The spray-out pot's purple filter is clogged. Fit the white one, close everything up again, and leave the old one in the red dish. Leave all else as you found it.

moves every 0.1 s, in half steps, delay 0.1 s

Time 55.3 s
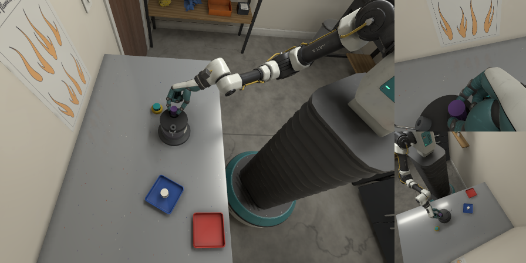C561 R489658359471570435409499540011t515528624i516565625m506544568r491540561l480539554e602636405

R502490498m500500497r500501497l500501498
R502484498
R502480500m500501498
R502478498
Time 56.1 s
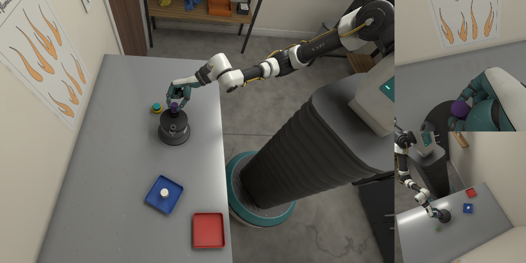C561 R489651358471570435408499540010t515529624i515565625m506545563r490541557l479541551e600634408

R525464469502472500500r500502499l500501500
R530472463502464500500
R532478460500460500500
R532480458500460500500
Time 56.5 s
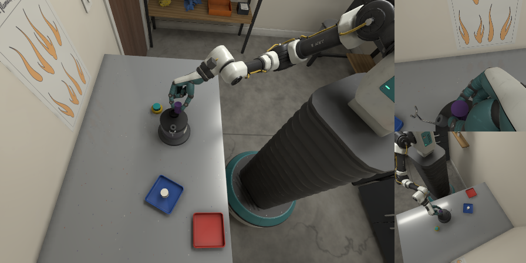C561 R494646353483571431403499524010t515529624i515565625m506545562r490543556l478542551e599631412

R530482461500462500500
R526484463500466500500
R522490472500474498500
R515492479500482500500
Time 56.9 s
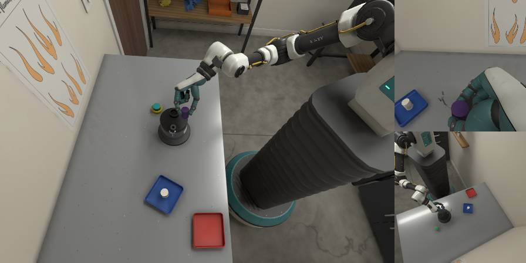C561 R500643346501571429400499498010t515529624i515565625m506545562r490543556l478542551e596628415

R508494488500490500500
hold
Rt500513497
hold
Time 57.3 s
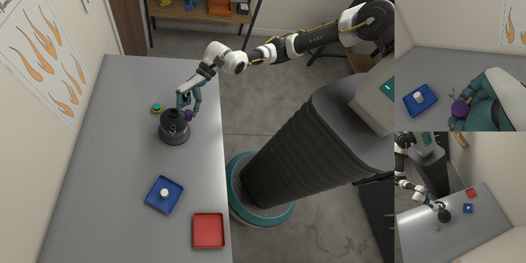C561 R502642343507571429401499490010t515529624i515565625m506545562r490543556l478542551e594627416

hold
B500501504
B500503516
B499506532
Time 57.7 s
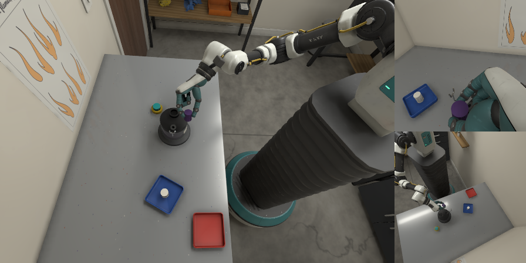C561 R502642342508570429401500489011t515529624i515565625m506545562r490543556l478542551e593627414

B499509548
B499511559
B498512567
B498512571
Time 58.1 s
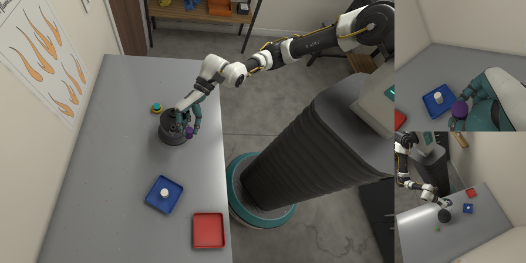C561 R504642321516570431403500477011t515529624i515565625m506545562r490543556l478542551e586627405

B498512568
B498511561
B499509550
B499507537
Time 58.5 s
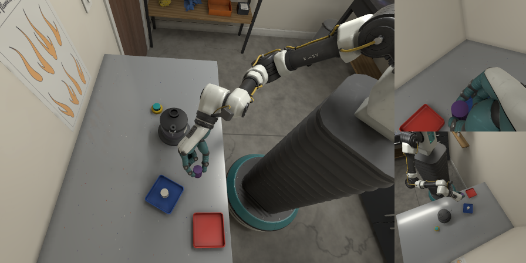C561 R512642289530571436409500458011t515529624i515565625m506545562r490543556l478542551e576627387

B500504519
hold
hold
hold
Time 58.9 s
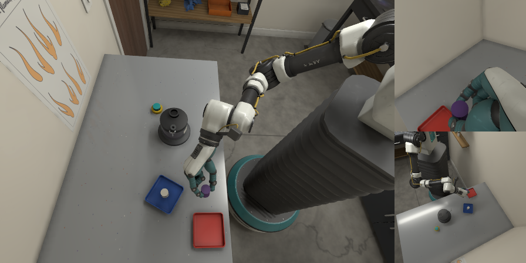C561 R517642278534571438412500452011t515529624i515565625m506545562r490543556l478542551e573627381

hold
hold
hold
hold
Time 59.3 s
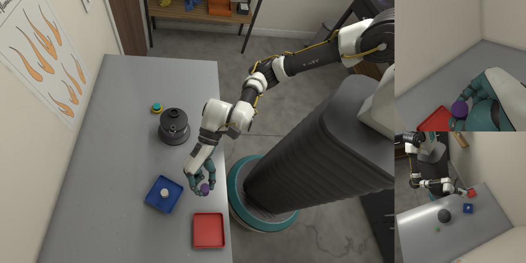C561 R516642279534571438412500452011t515529624i515565625m506545562r490543556l478542551e573627381

hold
hold
R505508491
R507522481
R513544465
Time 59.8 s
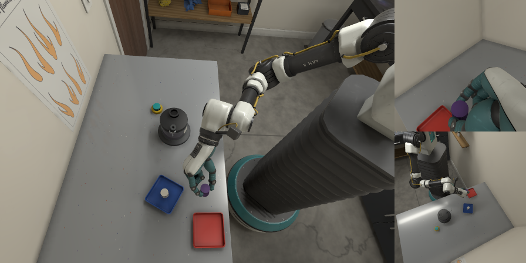C561 R517643278534570438412500452011t515529624i515565625m506545562r490543556l478542551e575629378

R514560453
R519576442
R520584436
R521590434500500500500
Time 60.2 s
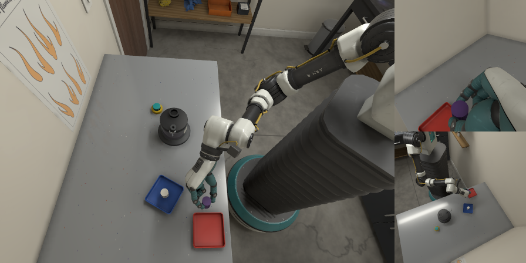C561 R519654270534570438412500452010t515529624i515565625m506545562r490543556l478542551e582637367

R520590438
R516582449
R512572462
R509554478
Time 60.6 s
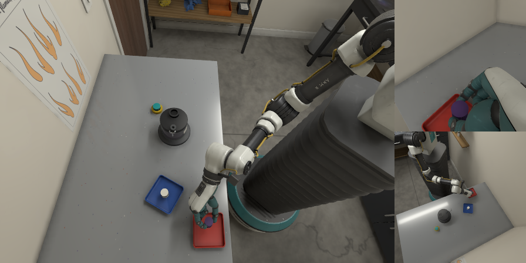C561 R523674256535570438413500451010t515529624i515565625m506545562r490543556l478542551e591642348

R506540489
R504526497
R502518500t501510497i502490497
R502510500t500503499i500496499
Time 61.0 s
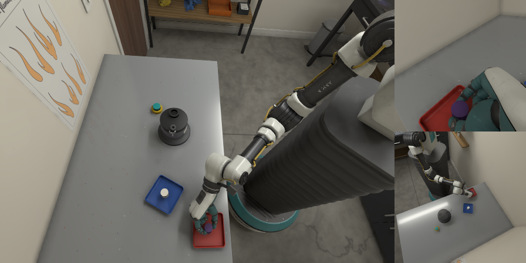C561 R524683254534570438412500452011t515529624i515565625m506545562r490543556l478542551e592642346

R502502500t500499500i500501500
Rt500497500i500503500
Rt500495500i500505500
Rt500489500i500511500m500499505r500498503l501498502
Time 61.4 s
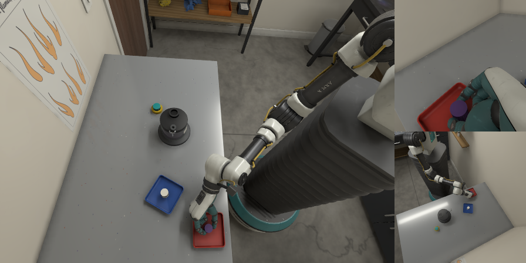C561 R524684254534570438412500452013t515527624i515566625m506545562r490543556l478542551e592642345

Rt500491500i500509500m500498507r500497504l501497503
Rm500499509r500498506l501498506
Rt500498500m500500506l500499504
Rm500500505r500500502
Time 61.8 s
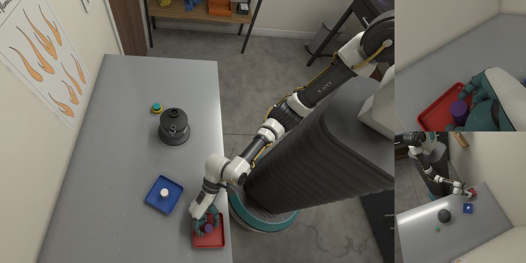C561 R523684254534570438412500452027t515518624i515576625m506543569r490540560l479539554e592642346

Rr500500502l500500502
Rm500500502r500500502
hold
Rr500500502l500500502
Rr500500502
hold
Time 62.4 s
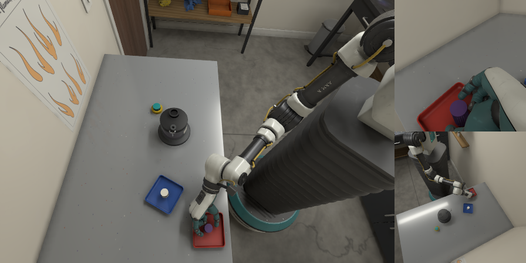C561 R523684254534570438412500452028t515517624i515577625m506543574r490541566l478539560e592642346

hold
hold
hold
R502496502
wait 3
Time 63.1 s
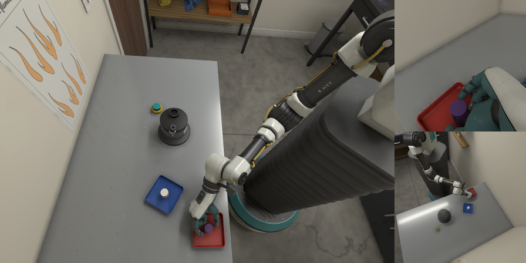C561 R524684255534570438412500452028t515517624i515577625m506543574r490541566l478539560e592642346

R502484500
R502472500500502500500
R495462507500506500500
R488464516500512500500
R476468528500520500500
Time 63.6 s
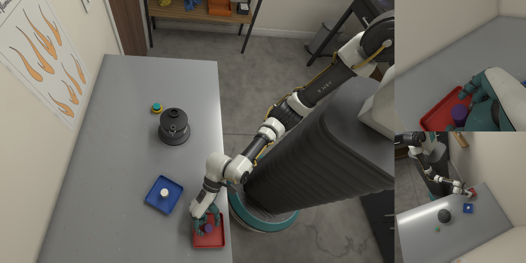C561 R523680255533570437412500453028t515517624i515577625m506543574r490541566l478539560e592642347

R466476538500528500500
R459484545500534500500
R455488548498536500500
R456492550500538500500
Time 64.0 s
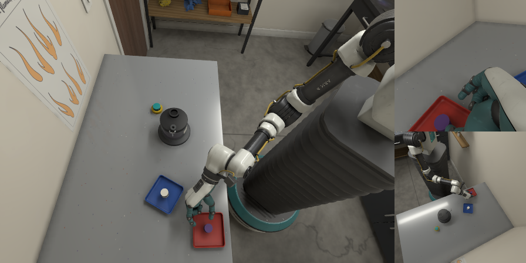C561 R515675263520570431404500473028t515517624i515577625m506543574r490541566l478539560e593643353

R454494550500538500500
R455494548500538500500
R455496548500538500500
R453494548500538502500
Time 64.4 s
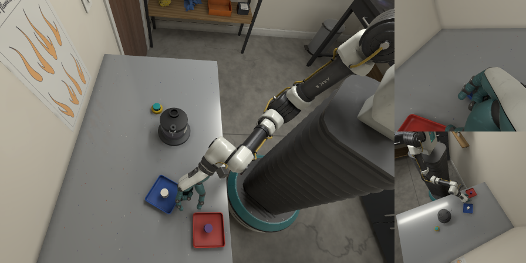C561 R504674273502570429400500498028t515517624i515577625m506543574r490541566l478539560e593642356

R454494550500540502500
R453494548500540500500
R455494546498538500500
R458494541498534500500
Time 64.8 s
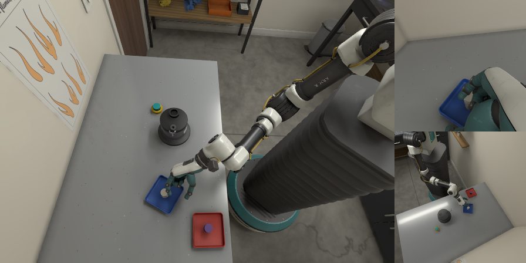C561 R495673282485570430402500522028t515517624i515577625m506543574r490541566l478539560e592642358

R465496536500530500500
R474494527500522500500
R483496519500516502500
hold
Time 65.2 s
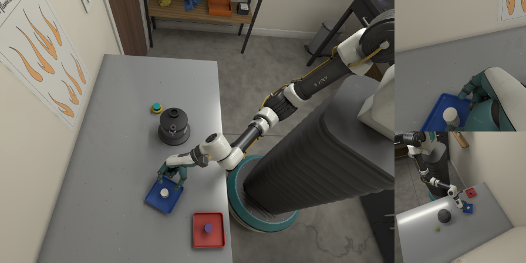C561 R486673290470570435409500542028t515517624i515577625m506543574r490541566l478539560e589641357

hold
hold
R501506496500500498500
R502516489
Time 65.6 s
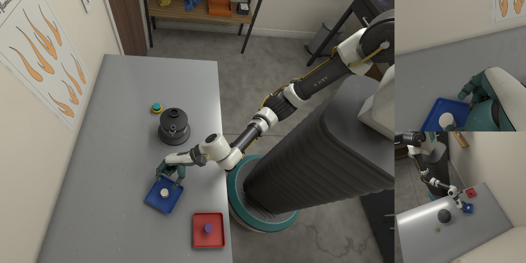C561 R486673291468569435410500544028t515517624i515577625m506543574r490541566l478539560e589641357

R501528484
R500534478502500500500
R498532476
R496526478t500505500i500496500
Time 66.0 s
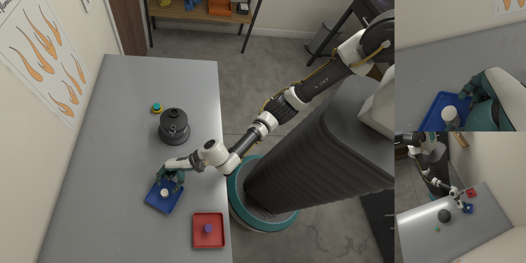C561 R485680287469570436410501544028t515517624i515577625m506543574r490541566l478539560e589641351

R495518485
R496512488i500496500
Rt500504500i500496500
Ri500496500
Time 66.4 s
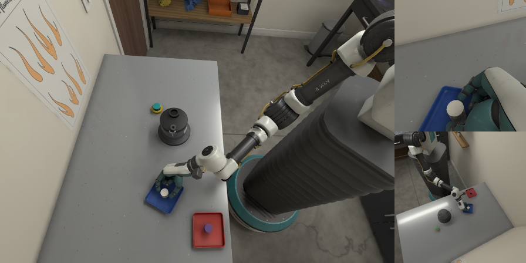C561 R484683284469570436410500544021t515521624i515573625m506543574r490541566l478539560e588641348

R502498500t500503500i500496500
Rt500503500i500496500
Rt500504500i500496500
Rt500504500i500496500
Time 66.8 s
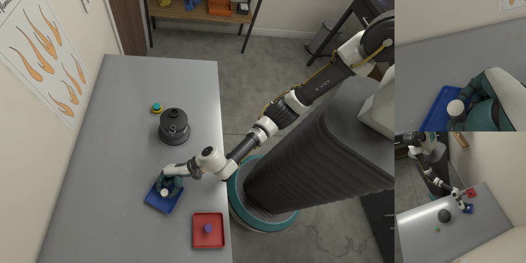C561 R484684284469570436410500544016t515525624i515568625m506543574r490541566l478539560e588641348

Rt500504500i500496500
Rt500490500i500510500
Rt500487500i500513500
hold
Rt500496500i500503500
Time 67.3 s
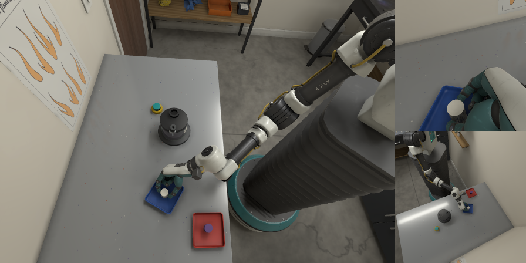C561 R484684284469570436410500544027t515517625i515577626m506543574r490541566l478539560e588641348

Rt500501500
Ri500498500
R502490500t500502500
R502482500
R505470503
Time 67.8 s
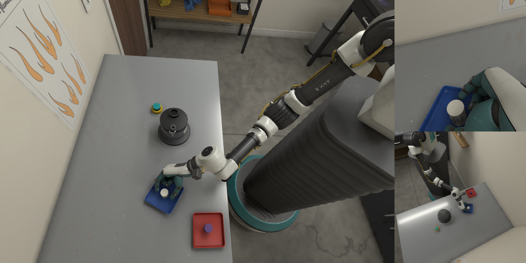C561 R484683284469570436410500544028t515517624i515577626m506543574r490541566l478539560e588641348

R505460505
R511458514
R517462528
R520470533
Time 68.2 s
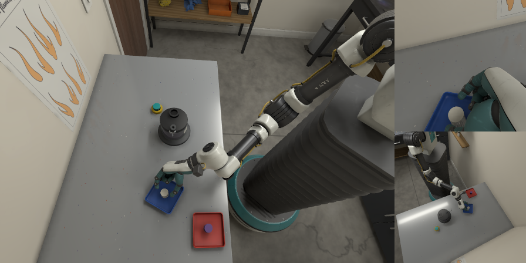C561 R485677286469570436410500544028t515517624i515577626m506543574r490541566l478539560e589641351

R517480530
R511488516
hold
R502496500
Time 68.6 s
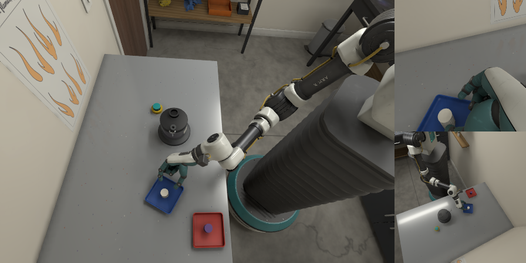C561 R488673292469570436410500544028t515517624i515577626m506543574r490541566l478539560e591641358

hold
hold
R499504494
R496514488500502502500
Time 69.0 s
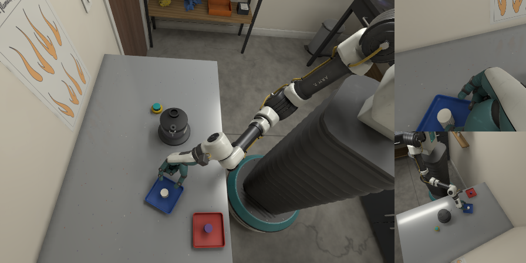C561 R488673291469570436410500544028t515517624i515577626m506543574r490541566l478539560e591641358

R491526481
R488534476
R490534475
R492528477t500505500i500495500
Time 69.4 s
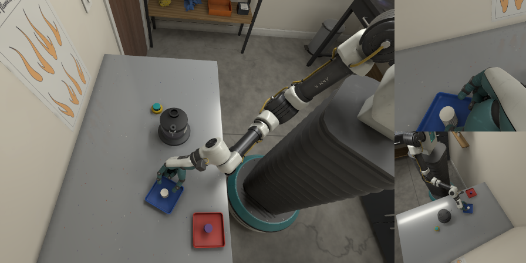C561 R486679288468570436411500545028t515517624i515577626m506543574r490541566l478539560e590641351

R495518483
R496510488i500495500
R499504494t500504500i500495500
Rt500504500i500495500
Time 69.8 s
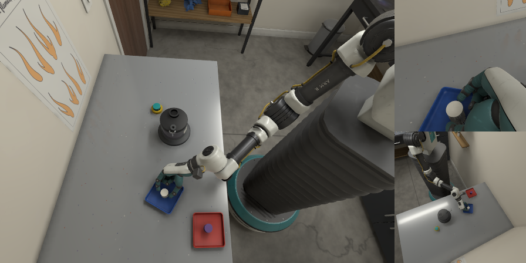C561 R484683285468570436411500545021t515522625i515572626m506543574r490541566l478539560e589641348

R502498500t500504500i500495500
Rt500505500i500495500
Rt500505500i500495500
Rt500505500i500494500
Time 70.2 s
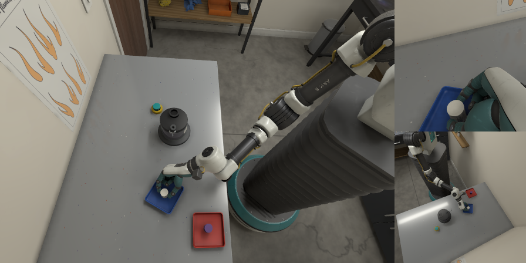C561 R484683284468570436411500545014t515526625i516567626m506543574r490541566l478539560e588641348

Rt500504499i500495499
R502492500t500508497i501491497m500500497r500500498l501500498
R502484500t501512496i502488496r500500497
R504472501500498500500m500500497l501501497
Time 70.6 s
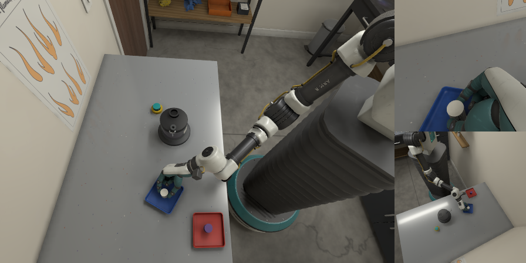C561 R484683284468570436411500545012t515527624i515565626m506544573r490541565l479539559e588641348

R507458505500496500500t501513497m500500497r500500497
R512442514500492500500m500500497r500500497l501500497
R520422523500484500500m500500497l500500498
R530408534500478500500m500500497r500500497l500500498
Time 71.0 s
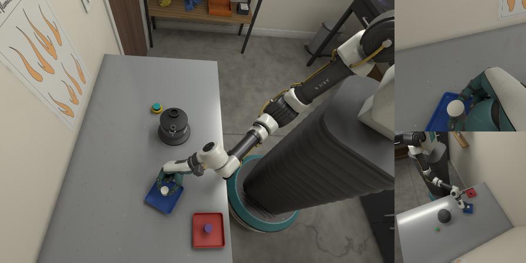C561 R485676286469570435410500543012t515527624i516565625m506544570r490541562l479540556e589641352

R537400538500472500500i501488497m500500497l500500498
R539398542500470500500
R539396542500468500500m500500497r500501497l500501498
R537404538500470500500
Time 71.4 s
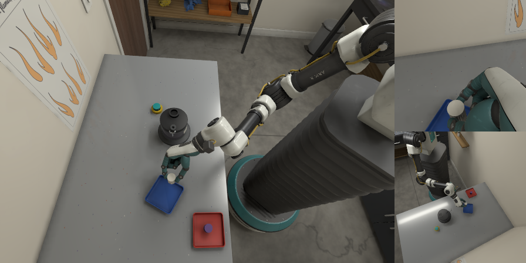C561 R492657293481570431404500526012t515528624i515565626m507544566r490540559l479540554e586638371

R532414535500474500500
R527428528500478500500m500501498r499501499l500501499
R521446519500482500500
R516464510500488500500
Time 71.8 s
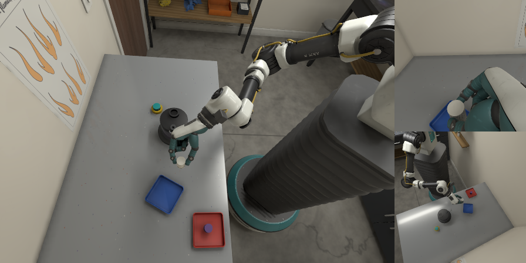C561 R499639301494570429400499507012t515528624i515565626m507544563r490542557l478541552e572611402

hold
hold
hold
hold
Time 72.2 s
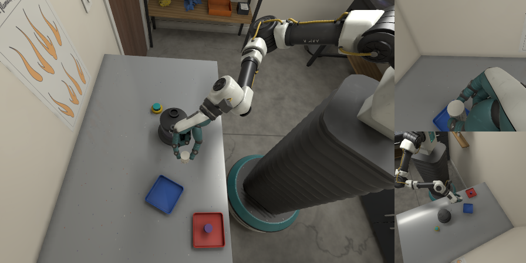C561 R501636302497570429400499503012t515528624i515565626m507545563r490542556l478541552e569604405

hold
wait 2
R499498496
hold
hold
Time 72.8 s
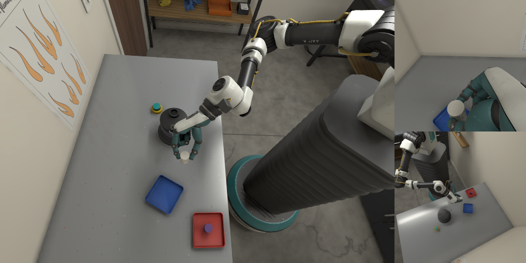C561 R500636302497570429400499503012t515528624i515565626m507545563r490542556l478541552e569605405

hold
B500499497
B500498488
B500495472
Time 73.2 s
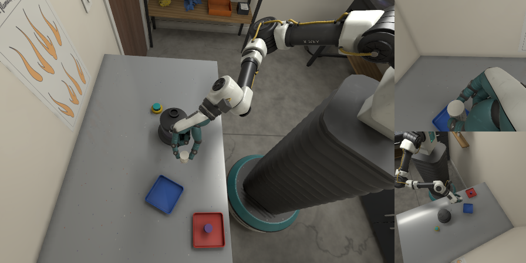C561 R500636303497570429400499504012t515528624i515565626m507545563r490542556l478541552e569605405

B500492456
B500490442
B500488434
B500487430
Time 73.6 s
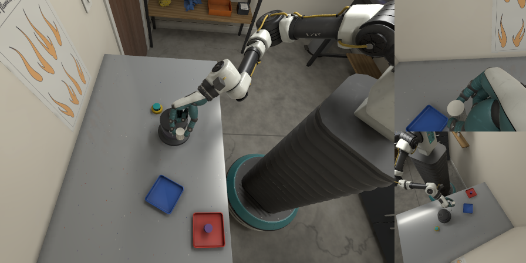C561 R495637331485570430402499520012t515528624i515565626m507545563r490542556l478541552e580605421

B500488431
B499489436
B499491446
B500493460
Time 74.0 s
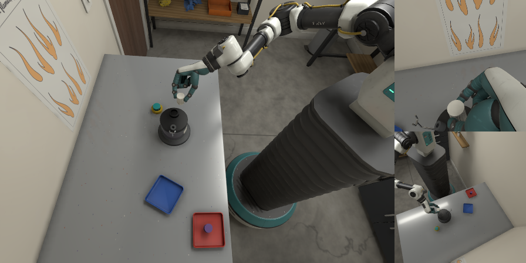C561 R496636364472570434407499538012t515528624i515565626m507545563r490542556l478541552e596605436

B500496476
hold
hold
hold
